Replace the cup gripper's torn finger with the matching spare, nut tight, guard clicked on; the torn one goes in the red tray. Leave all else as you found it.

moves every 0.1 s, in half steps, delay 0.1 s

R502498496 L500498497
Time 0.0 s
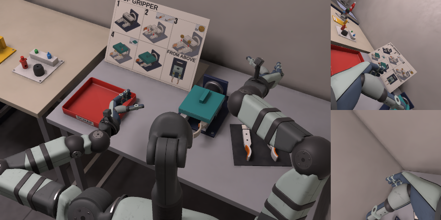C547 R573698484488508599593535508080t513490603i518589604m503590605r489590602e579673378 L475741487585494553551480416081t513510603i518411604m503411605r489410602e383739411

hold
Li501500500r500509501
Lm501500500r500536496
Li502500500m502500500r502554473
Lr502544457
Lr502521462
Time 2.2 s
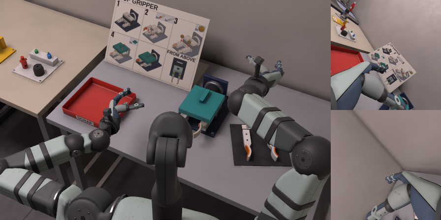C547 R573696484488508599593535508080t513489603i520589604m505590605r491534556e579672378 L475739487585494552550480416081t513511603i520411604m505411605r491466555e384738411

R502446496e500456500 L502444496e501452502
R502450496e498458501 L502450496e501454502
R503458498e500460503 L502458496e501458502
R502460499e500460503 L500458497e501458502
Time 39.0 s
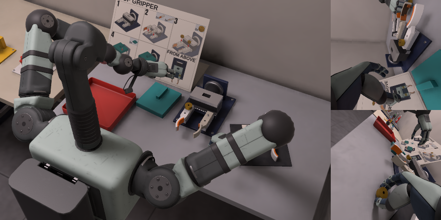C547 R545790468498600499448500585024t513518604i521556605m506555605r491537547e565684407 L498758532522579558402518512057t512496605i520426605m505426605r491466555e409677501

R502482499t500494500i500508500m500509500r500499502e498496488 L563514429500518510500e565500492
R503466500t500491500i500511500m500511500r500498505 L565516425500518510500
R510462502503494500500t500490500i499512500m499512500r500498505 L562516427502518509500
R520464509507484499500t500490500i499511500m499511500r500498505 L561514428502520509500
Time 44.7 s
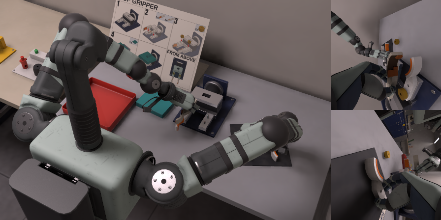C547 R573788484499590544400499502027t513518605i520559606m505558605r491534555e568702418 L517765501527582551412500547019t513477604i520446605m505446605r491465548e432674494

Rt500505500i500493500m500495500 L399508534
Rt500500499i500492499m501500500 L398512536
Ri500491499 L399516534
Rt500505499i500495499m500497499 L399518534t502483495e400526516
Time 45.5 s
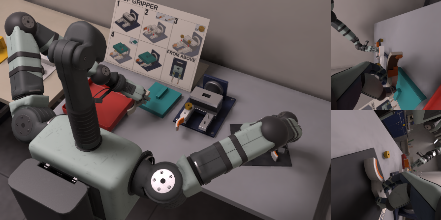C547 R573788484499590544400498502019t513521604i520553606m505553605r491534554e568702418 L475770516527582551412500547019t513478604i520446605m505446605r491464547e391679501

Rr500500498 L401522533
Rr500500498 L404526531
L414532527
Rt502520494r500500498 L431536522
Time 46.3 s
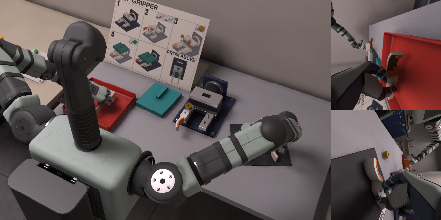C547 R573788484500590543400499502019t513521605i520553606m505553605r491534549e568702418 L442784527527582551412500547019t513478604i520446605m505446605r491464547e365692495

Rt502521493i499489496m500491496r500501499 L499524498
L500514497
Rr500501499
Rt501518495i498490497m499492497
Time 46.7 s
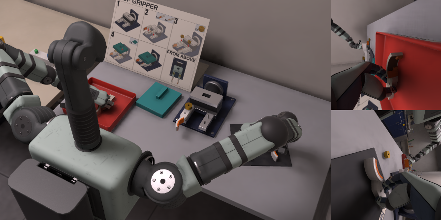C547 R573788484500590544400499502018t513522605i521552606m505553605r491536547e568702418 L442788527528581551412500547019t513479604i519447604m505447605r491464547e366695497

Rt502520494i498489497m499491497 L497508500t502481494i499506499m499508497
hold
R498492501 Lt501490498i500503500m500504499
R496476501i498489496m500491496 L497506500t500499500i501500500m501500500
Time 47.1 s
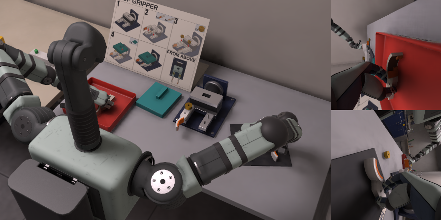C547 R573788484500590544400499502018t513521605i520552606m505553605r491536547e568702418 L442789527528582551412500547019t513479604i519448604m505448605r491464547e366695497

R485458504500502500500t501517495i498490497m500492497 Lt500501500i501499500m501499500
R469448509500508500500t501515496i498491497m500493497 L497506500
R450442514498518501500 Lt500499500i500498501m500498500
R431440522498526501500 Lt500499500i500497501
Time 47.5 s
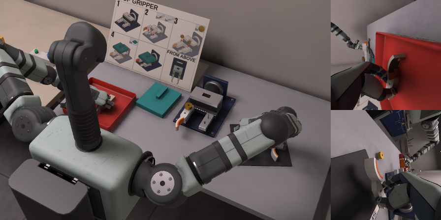C547 R570781485501590544400499504019t513521605i520552606m505553605r491536547e566695417 L442789527527582551412500547022t512482605i519448604m506447605r491464547e366695497

R416444526498532501500e473434483 L496496498t501503499i500492501m500494500
R407454528498534501500 L493480495t501506499i501485501m500490500r500501504
R403466529500536503500t501516495 L498466491t500509499i501481500m500487500
R398480530501538502500t501515496 L505460491500502500500t500506500i501490500r500501504
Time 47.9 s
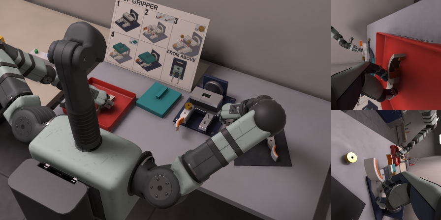C547 R554770491509591541404498527019t513521605i520552606m505553605r491536546e560681414 L441787527527582551412500547031t513484604i519441605m506441605r491464548e365694495

R415496525501534502500t501516496 L521464494i500497500r500501504
R444510517503522500500 L537468501500500500500r500501504
R473512508503510500500i499492497 L559472509
R491506502m500494498 L580476513r500500502
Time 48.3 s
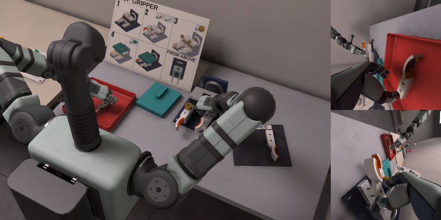C547 R536768497518590539412497548019t512521605i520552606m505553605r491536546e554675418 L445780527527582550412500548047t513490604i520431605m506431605r491466553e367689494

R500502497500500500500 L592480516
L601482517
L602486518
L602488518
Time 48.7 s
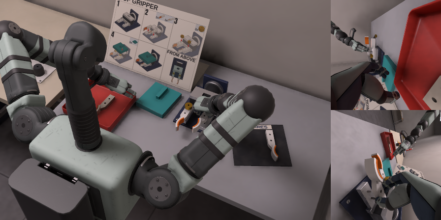C547 R535769498519590539413497549019t512521605i520552606m505553606r491536546e554675419 L464776531527582550412500548047t513491604i520431605m506431605r491466555e383686502

L602488518
L602486518e586510518
L587488515
L560492511
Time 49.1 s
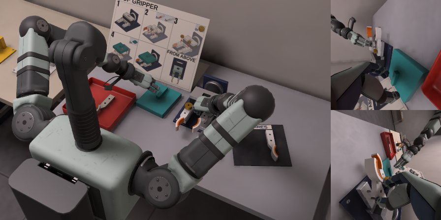C547 R535769498519590539413497549019t512521605i520552606m505553606r491536546e554675419 L486774535527582550412500548047t513491604i520431605m506431605r491466555e403686506

R498498497 L532494505
L511496501
hold
hold
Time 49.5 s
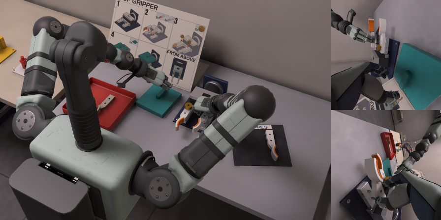C547 R535769497518590539413497549019t512521605i520552606m505553606r491536546e554675419 L495773537527582550412500548047t513491604i520431605m506431605r491466555e410687507

hold
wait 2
R500500497
hold
hold
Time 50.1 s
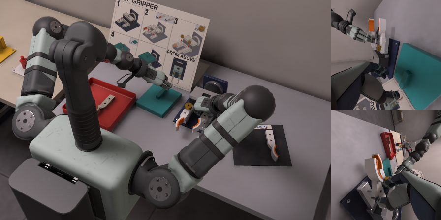C547 R535769497518590539413497549019t512521605i520552606m505553606r491536546e554675419 L495773537527582550412500548047t513491604i520431605m506431605r491466555e410687507

hold
R501500502502500499500
R502500503503500498500
R501500502503500498500
hold
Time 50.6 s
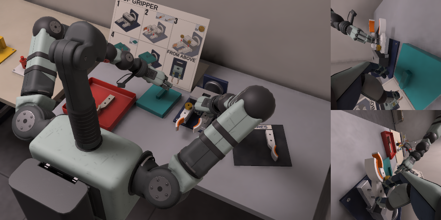C547 R536770498520589540413497549019t512521605i520552606m505553606r491536546e554676419 L495773537527582550412500548047t513491604i520431605m506431605r491466555e410687507

hold
hold
R499502496503500500500t502515496m500493497
R499504496504500502500
R499506496
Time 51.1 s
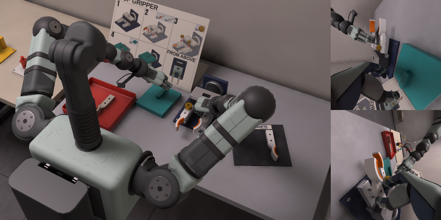C547 R536770498519589541413496549019t513521605i520552606m506553605r491536546e555676419 L495773537527582550412500548047t513491604i520431605m506431605r491466555e410687507

R499506498
R497508500
R497508500
hold
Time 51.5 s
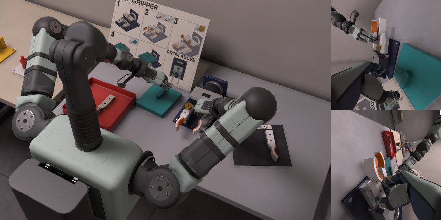C547 R536772498519589542413495549019t513521605i520552606m506553605r491536546e555678419 L495773537527582550412500548047t513491604i520431605m506431605r491466555e410687507

hold
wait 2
R502502496
R502506496500498500500
R499506498
